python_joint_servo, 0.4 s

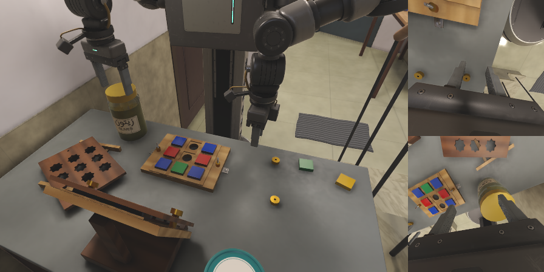R joints 122 18 -117 99 -69 28 4, 532 -162 216, 0 0 -100, -27 -96 0, 88. L joints 105 32 -116 114 -68 4 73, 479 230 70, 0 0 -100, -99 12 0, 42. Torso joints 653. Base. Camera 1011 250 517, -72 -25 -65, -29 96 -4
right.servo_j([2.138, 0.323, -2.050, 1.729, -1.205, 0.486, 0.064])
right.gripper.move(0.088)
left.servo_j([1.829, 0.553, -2.027, 1.989, -1.192, 0.075, 1.282])
left.gripper.move(0.042)
torso.move(0.653)
base.move(0.000, 0.000, 0.000)

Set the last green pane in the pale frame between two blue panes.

right.servo_j([1.985, 0.295, -2.163, 1.451, -1.153, 0.440, -0.064])
left.servo_j([1.839, 0.769, -2.111, 1.918, -1.180, 0.061, 1.094])
base.move(0.000, 0.000, -0.001)
